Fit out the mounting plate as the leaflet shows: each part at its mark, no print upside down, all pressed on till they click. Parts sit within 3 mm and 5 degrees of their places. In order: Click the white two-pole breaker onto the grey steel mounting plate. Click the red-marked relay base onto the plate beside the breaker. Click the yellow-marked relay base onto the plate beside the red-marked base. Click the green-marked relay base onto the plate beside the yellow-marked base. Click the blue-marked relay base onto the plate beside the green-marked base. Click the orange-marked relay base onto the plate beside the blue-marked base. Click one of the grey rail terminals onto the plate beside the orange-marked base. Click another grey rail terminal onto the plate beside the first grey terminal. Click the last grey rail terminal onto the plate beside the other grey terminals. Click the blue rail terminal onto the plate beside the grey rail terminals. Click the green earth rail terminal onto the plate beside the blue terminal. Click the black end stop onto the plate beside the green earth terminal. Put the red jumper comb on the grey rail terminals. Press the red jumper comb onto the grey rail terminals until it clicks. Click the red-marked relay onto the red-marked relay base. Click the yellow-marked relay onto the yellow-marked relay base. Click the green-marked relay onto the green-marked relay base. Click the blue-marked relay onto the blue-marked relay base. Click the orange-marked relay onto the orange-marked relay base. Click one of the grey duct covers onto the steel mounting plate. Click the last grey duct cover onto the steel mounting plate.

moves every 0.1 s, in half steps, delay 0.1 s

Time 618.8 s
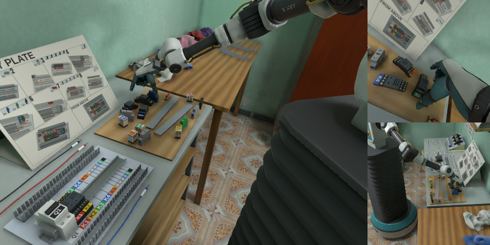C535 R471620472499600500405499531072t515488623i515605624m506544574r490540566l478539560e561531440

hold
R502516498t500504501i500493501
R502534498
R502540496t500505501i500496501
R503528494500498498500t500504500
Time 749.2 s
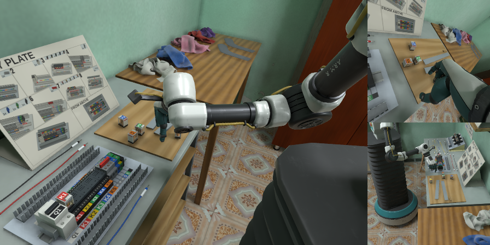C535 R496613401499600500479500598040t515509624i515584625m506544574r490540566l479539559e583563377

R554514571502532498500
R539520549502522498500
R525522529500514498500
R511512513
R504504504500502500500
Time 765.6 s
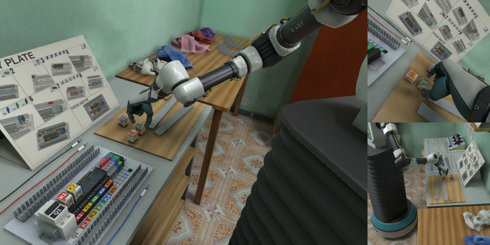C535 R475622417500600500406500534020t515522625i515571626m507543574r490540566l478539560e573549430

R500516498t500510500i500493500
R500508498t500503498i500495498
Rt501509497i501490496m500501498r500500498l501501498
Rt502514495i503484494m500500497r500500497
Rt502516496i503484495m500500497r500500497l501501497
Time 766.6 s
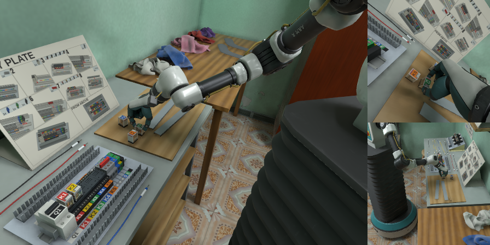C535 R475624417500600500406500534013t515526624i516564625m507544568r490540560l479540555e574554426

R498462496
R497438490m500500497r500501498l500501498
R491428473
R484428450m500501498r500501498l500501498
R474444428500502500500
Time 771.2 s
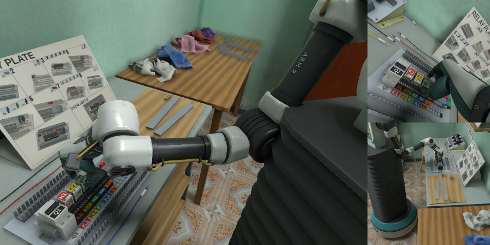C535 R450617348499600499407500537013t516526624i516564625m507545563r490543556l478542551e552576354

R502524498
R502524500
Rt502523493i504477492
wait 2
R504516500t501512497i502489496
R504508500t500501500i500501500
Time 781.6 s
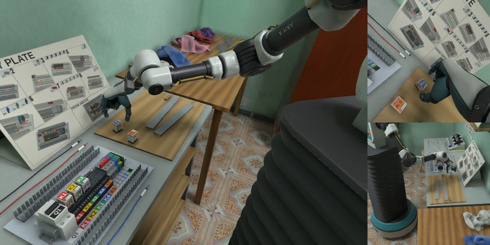C535 R455618419501600499401501512039t515510624i515584626m506544574r490540566l478539560e558556422

R500496498500430500500
R500496498500434500500
R500496498498434500500
R502496498500432500500
R500494496500436500500
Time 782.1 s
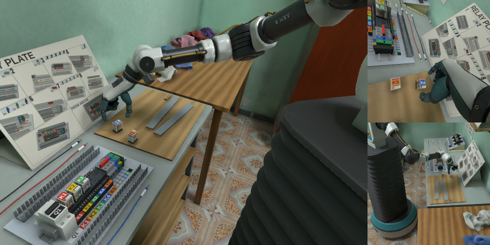C535 R455618419501600500412501453039t515510624i515584626m506544574r490540566l478539560e553546428

R500494496500442500500
R502496496498452500500
R502496496500466500500
R502496496500482500500
hold
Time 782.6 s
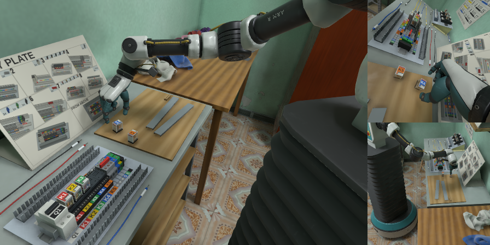C535 R455617419501600500438501421039t515510624i515584626m506544574r490540566l478539560e543546424

hold
hold
R504506498500500502500t500511500i500488500
R506514497500498502500
R506524497t500511500i500488500
R502528498t500509500i500487500
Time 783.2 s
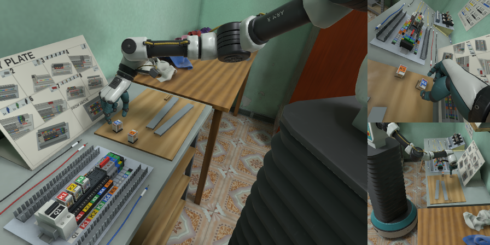C535 R455619419500600500440500420027t515517625i515575626m506544574r490540566l478539560e542547422

R500524496t500510500i500487500
R500514498t500510500i500493500
R504508498t501502499i501495498
R504504498t501508497i502489496m500500498r500500498l501500498
Rt502513496i503483495m500500497r500500497
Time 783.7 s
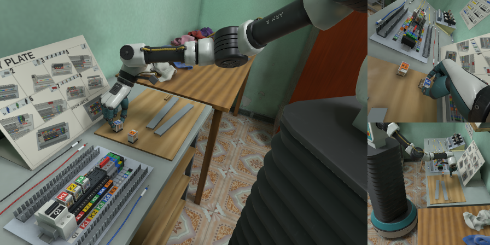C535 R455624418500600500440500420014t515525625i515565626m507544574r490540566l478539560e540549419

Rt502516496i503483495m500500497r500500497l501501497
Rm500500497r500500497
Rm500500497r500500497l501500498
Rm500500497r500500497l500500498
R504494496502502500500
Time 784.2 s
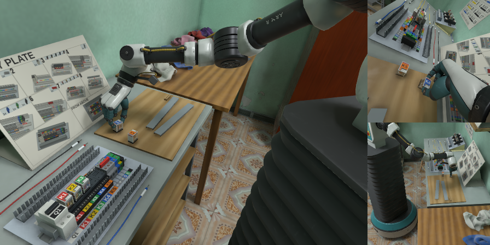C535 R455624418500600500440499420014t515525624i516563626m507544570r490540562l479540556e540549419

R503482490502506500500m500500497r500501497l500500498
R501464476500516500500
R499442456500526500500m500500497r500501498l500501498
R502434436500536500500
R501440422500542500500m500501497r500501498l500501498
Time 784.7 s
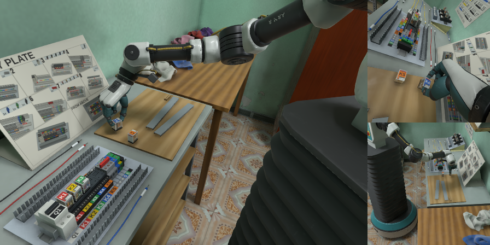C535 R455618414500600500432500427014t515525624i516563626m507544566r490541558l479540553e546548424

R500450413498546500500
R497460409498550500500
R495474405498554500500r499502499l500501500
R494484399500558502500
R494490395500562502500
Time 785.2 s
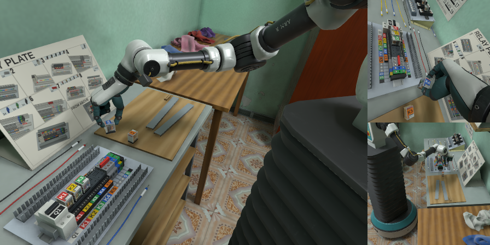C535 R455607393500600500408500460014t515525624i516563626m507545563r490542556l478541551e555555421

R495494393500562500500
R497498389500564500500
R497500389500564498500
R496504397500558498500
R497518419502544498500
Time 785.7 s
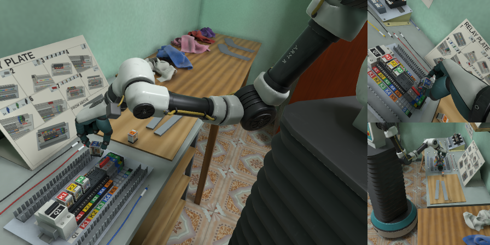C535 R453606366499600499401499515014t515525624i516563626m507545563r490543556l478542551e555577378

R500532448502528500500
R501536474502514500500
R501528492
R502514498500502500500
hold
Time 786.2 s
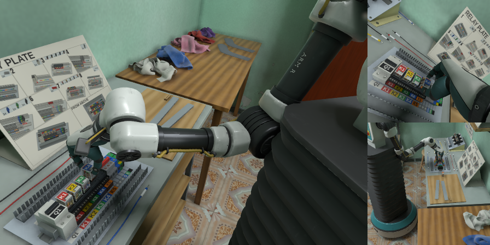C535 R453613354499600500407499537014t515525624i516563626m507545563r490543556l478542551e554577359

hold
hold
R502500498
R500502498500502502500
R500508498
R502510498t503516496i501485495
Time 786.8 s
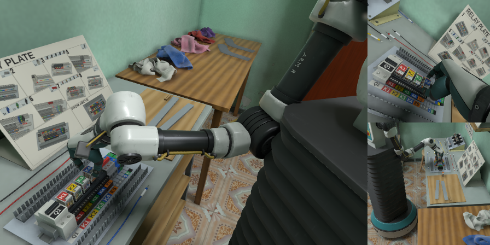C535 R453614354499600499408499538014t515525624i516563626m507545563r490543556l478542551e554577359

R502508498
hold
hold
R504504502500498498500
R505504505500496498500
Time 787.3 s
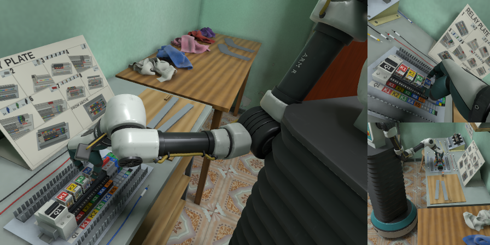C535 R453615353498600499408498539014t516525624i515563625m507545563r490543556l478542551e555577359

R505504505
R505504505
R505504505
hold
R506504503t500515496
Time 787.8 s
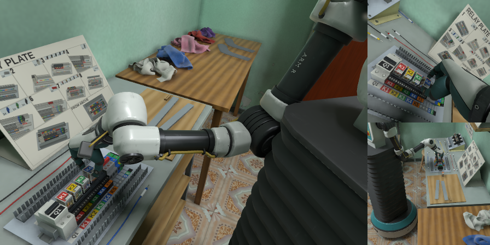C535 R453615355498600499407499537014t517525624i515563625m507545563r490543556l478542551e555578360

hold
R504504498
R503504494
R501506492
R501506492t499515496i503484495
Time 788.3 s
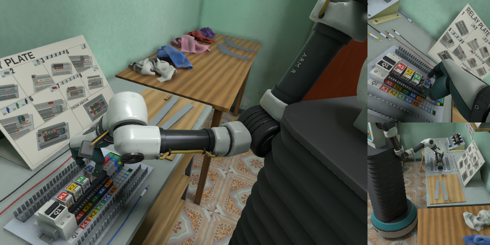C535 R453615355498600499407499537014t517526624i515563626m507545563r490543556l478542551e555578360

hold
R502504496
hold
hold
R504504496500494500500
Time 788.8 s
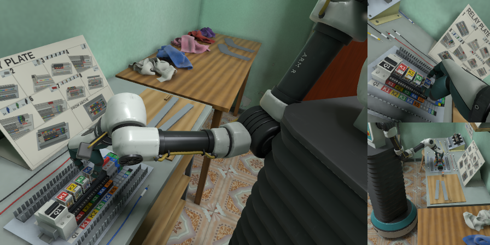C535 R453615354498600499407499537014t516526624i516563626m507545563r490543556l478542551e555578359

R505504495500490500500
R505504495500492498500
R505502495
hold
R505496495
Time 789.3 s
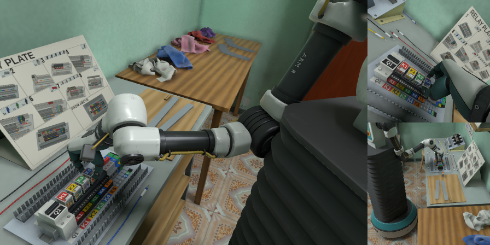C535 R453616353499600499405499533014t515526624i516564626m507545563r490543556l478542551e555578360

R505496495
R505498495
R504498496
R504498498
R502498502
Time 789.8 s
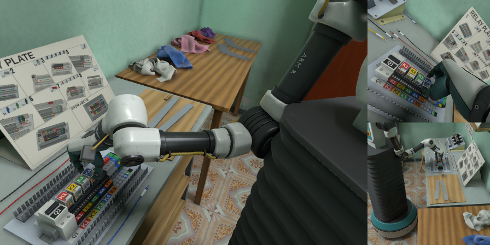C535 R453616353499600499405499533014t515526624i516564626m507545563r490543556l478542551e556578359

R502498502
hold
hold
R502504500t501521494i503477491
R502512500t501522493i504475490
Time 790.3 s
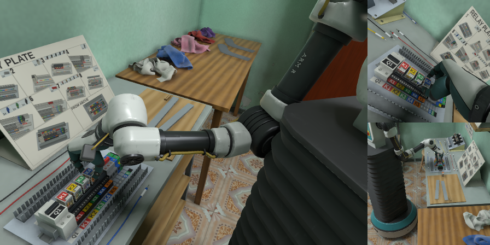C535 R453616353499600499405499533014t515526624i516564626m507545563r490543556l478542551e555578360

R504520498t501523493
R504524498
R504526498
hold
hold
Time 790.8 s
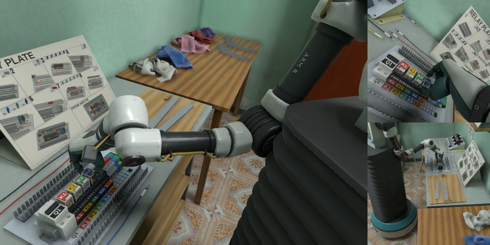C535 R453617354498600499406498533013t516526624i519563625m507545563r490543556l478542551e555578360

hold
hold
R504516496t501512497i500488496
R502510496t500499500i500499500
R502504496t500498500i501502500
R504500498500498498500t500496500i501504500
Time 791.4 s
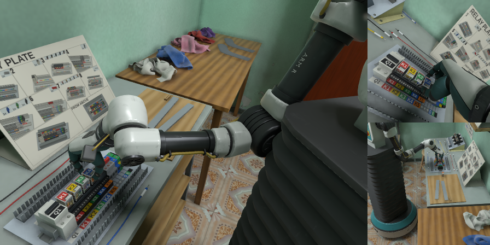C535 R453617354499600499406499533016t516524624i519564626m507545563r490543556l478542551e555578360

R505492505500492500500t499490500i500512500m500499503r500499502l500499501
R508488515500486502500t499485500i498521499m500499507r501496504l501498505
R512486532500474502500t499490501i497515500m500498507r500499505l500499503
R518492550502460500500i497507500m499500506r500499503l501498503
R524494569502446500500t500499500i498500500m499500505r500501504l501498503
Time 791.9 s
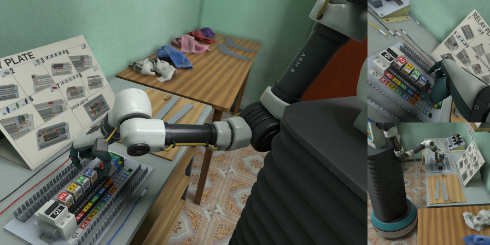C535 R455616358499600499402499520039t515510624i517584625m507543570r490541560l478540555e557578366

R529496582500436500500
R532496588500430500500m500500502r500501503
R534496589500428500500r500500502l500500501
R532496584500430500500l500500501
R531496580500434498500r500499501
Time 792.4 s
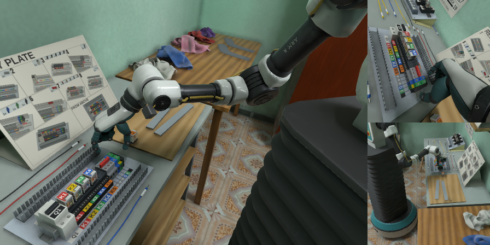C535 R462616380499600500407499462039t515510624i516584625m506543574r490541564l479538558e562570404

R527496576500436498500r500499501l500501501
R527496576498438498500
R524496573498442500500
R522498567500448500500
R516500552500458500500
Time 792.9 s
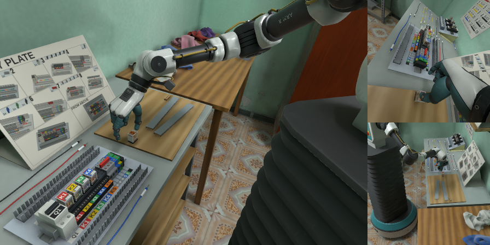C535 R469617399500600500440500420039t515510624i516584625m506543574r490540566l478539559e557545431

R512504534500472500500
R508504519498484500500
R503502506500492498500
hold
hold
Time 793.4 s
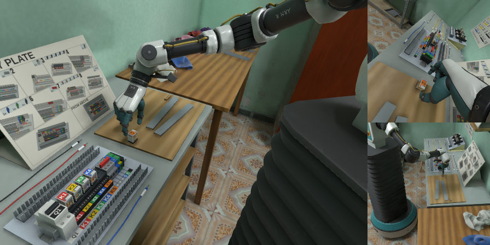C535 R471618406500600500457500410039t515510624i516584625m506543574r490540566l478539559e554541432

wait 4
R500498498
hold
hold
hold
R500512498500502502500t500511500i500489500
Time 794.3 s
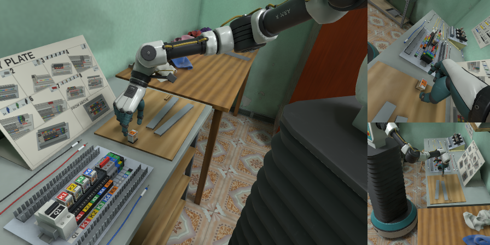C535 R471618406500600500457500410039t515510624i516584625m506543574r490540566l478539559e553541432

R500526498t500512500i500488500
R502528498t500511500i500488500
R502520498t500509500i500488500
R502512498t500509500i500488500
R500506498t500509500
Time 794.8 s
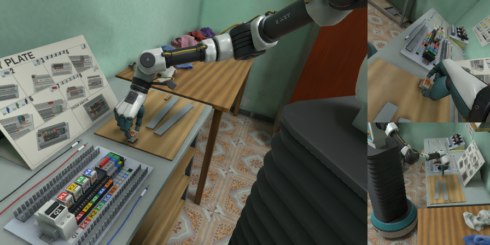C535 R471624406500600500456500410016t515524624i516567626m506543574r490540566l478539559e554546429

Rt500500499i500496499
Rt500506498i501491497m500500498r500500499l501500499
Rt501513496i502486495m500500497r500500497l501500497
Rt501515496i502485495m500500497
Rt501516496i502484495m500500497r500500497l501500497
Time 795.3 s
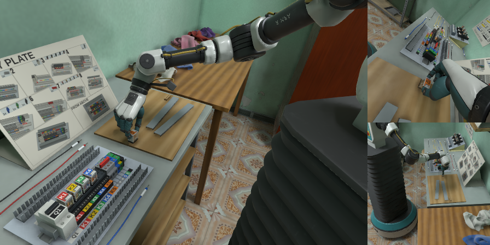C535 R471624406499600500456500410014t515525624i515564625m506544572r490540564l479539557e553547428

R502500498m500500497r500500497
Rm500500497l500500498
R500494498500502500500m500500497r500500497l500500498
R499484494500506500500
R496464483500514500500m500500497r500501497l500501498
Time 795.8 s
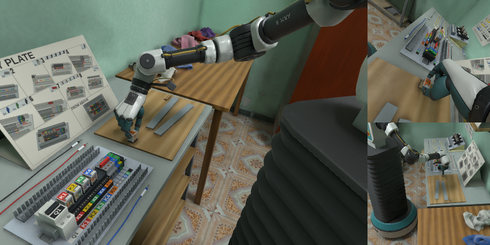C535 R471624406499600500455500411014t515525624i515564625m506544567r491540559l479539554e554547428

R492442469500526500500
R487434456500538500500t501516496m500500497
R484436446500548500500m500501498r499501499l500501499
R483446440500552500500
R482460433500556500500
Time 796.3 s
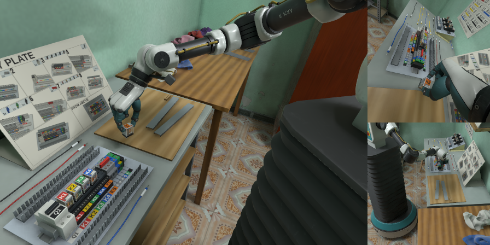C535 R468611397500600500431500428014t515525624i515564625m506544563r490541557l478541552e557539434

R478474431500560500500r500501499l500501499
R474484428500564500500
R474492426500568500500
R475496423500570500500
R475500423502570500500
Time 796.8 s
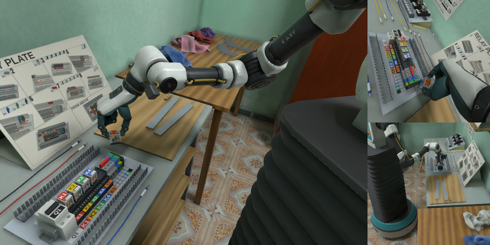C535 R462606380500600500403500475014t515525624i515564625m506545563r490542556l478542551e561562415

R475500423502568500500
R478500427502562500500
R481506437502554498500
R485522454502540498500
R492534469502526500500
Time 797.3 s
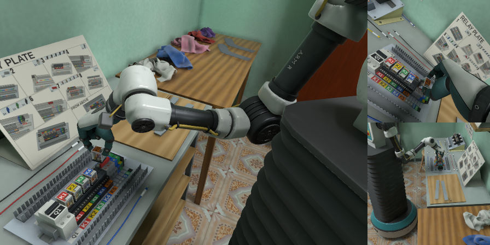C535 R456607362500600500404500529014t515525624i515564625m506545563r490542556l478542551e557578372

R498536484500512500500
R501526492500504500500
R502512498
hold
hold
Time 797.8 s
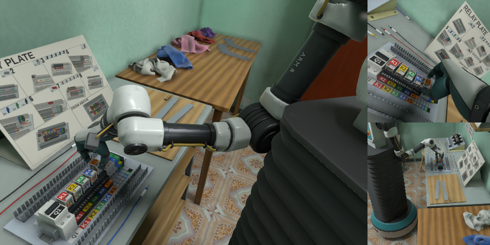C535 R455614360500600500407500537014t515525624i515564625m506545563r490542556l478542551e556578364

R504498500500502500500
R504502500498504500500
R504508500
R502510500
R502506498
R502504498
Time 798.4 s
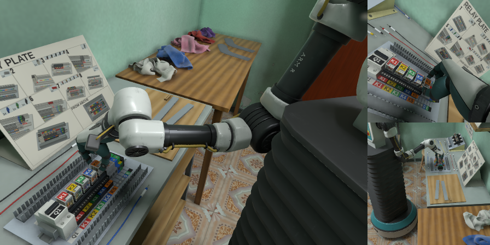C535 R456615360500600499408500538014t515525624i515563625m506545563r490542556l478542551e557578365

hold
hold
R498504500
hold
R496504500
R496500500
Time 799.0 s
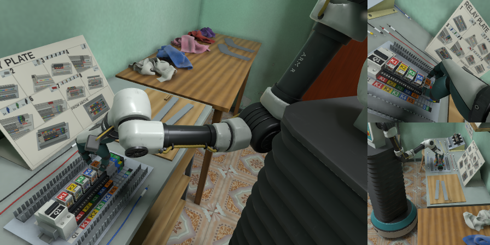C535 R455616360500600499408500538014t515525624i515563625m506545563r490542556l478542551e556578365

hold
R498496500
hold
R498496500500502502500
hold
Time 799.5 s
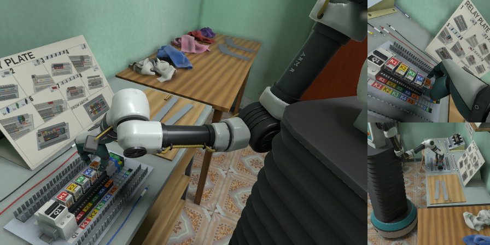C535 R455616360500600499408501538014t515525624i515563625m506545563r490542556l478542551e556578365

R500496500
R502496498
R504496498
hold
hold
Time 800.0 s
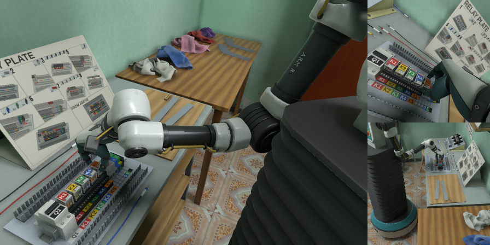C535 R455616360500600499408500539014t515525624i515563625m506545563r490542556l478542551e556578365

hold
R502504498t502523493i503480492r500501500
R502512498t502525492i504478491
R502518498
R502522498
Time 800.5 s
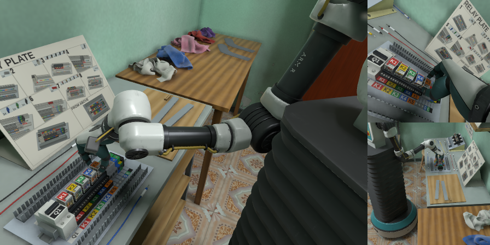C535 R455617360499600499408499539014t515525624i515563625m506545563r490543556l478542551e557578365

R502522498
hold
hold
R502514500t502519495i503483494
R502508500t501506499i501494499
R502504498t500499500i500501500
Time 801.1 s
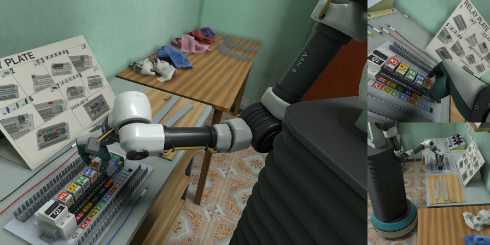C535 R455617360499600499408499539014t515525624i515562625m506545563r490543556l478542551e556578365

R502498498t500497500i500503500
R502488498t500496500i500505500
R502472498t500495500i500510500m500500502r500498503l500498504
R502454498t500497500m500498507r500497504l500499503
R502444498t500500501m500498508r500500505l501498506
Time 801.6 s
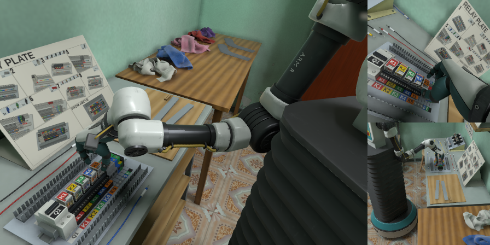C535 R455614360500600499408500539024t515519624i515571625m506544564r490542558l478541553e556578365

R502448498i500501500m500499507r500499503l501500503
R502462498m500501504r500500502l500500503
R500478498m500501503r500500502l500500502
R500490498r500500502
Rr500500502
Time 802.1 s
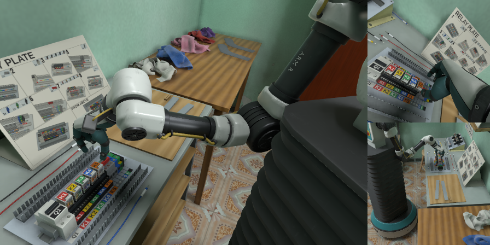C535 R455605360500600499408500539024t515520625i515574625m506543574r490541563l478540558e554578364

Rr500500502l500500501
Rr500500502
Rt500499500i500502501m500500501
Rt500493501i501510502m499501512
Rt500481501i504519502m498514535
Rt501474499i504525499m498537546
Rt501476497i506518498m500557535l501499501
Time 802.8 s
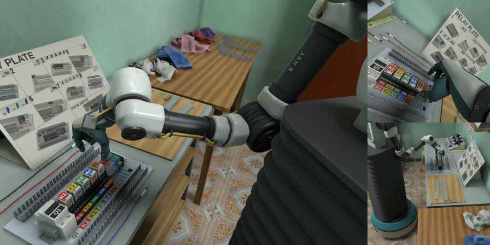C535 R455605360500600499408500539039t514511626i517585627m505545591r490541566l478540559e554578364

Ri505511497m502542514
Rm502527501
hold
hold
R503496510502498500500t500511501i501491500m500488500
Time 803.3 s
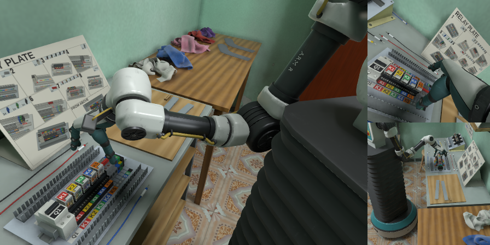C535 R455605360500600499408500539096t515488623i523601626m506605625r490541566l479539560e554578364

R503496527502496500500m500488500
R506498555500492500500t500514501i500492499m500488500
R509498580500490500500t500512500i500492499m500488500
R510496604500488500500t499513500i500490500m500488500
R512496620500486500500t500513500i500488500m500488500
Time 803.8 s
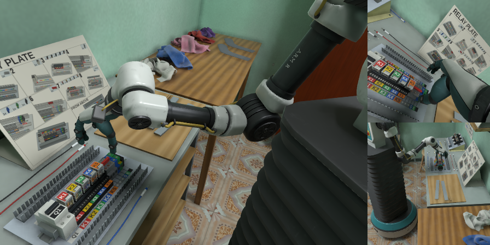C535 R456605370500600500406500534071t515504625i524590625m506590625r490541566l479539560e555577377

R511496630500484500500t500501500i500497500m500497500
R511496630500482500500t500506500i500497500m500497500r500500499l500500499
R511498632500482500500t500502500i500495500m500495500r500499500
R513506630500484500500t500504500i500495500
R511524628500484500500i500499500m500499500r500500501
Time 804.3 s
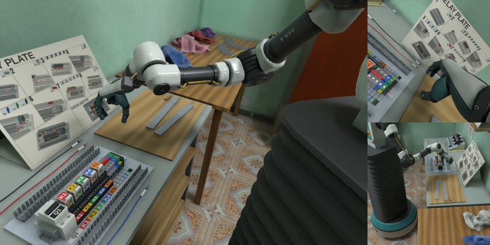C535 R458605403500600500402500520049t515515625i524579626m506578625r490540565l479539559e560557421

R509544626500484500500t501512498i499495499m500495499r500501499l500501499
R507562614500486500500t500502500i500498500m500499500r499500500l500500501
R507568593502488502500t500506499i500495499m500496499r500500499l501500500
R507558563502492502500t499496500i500501500m500502500r500500501l500500501
R503538539t500497500
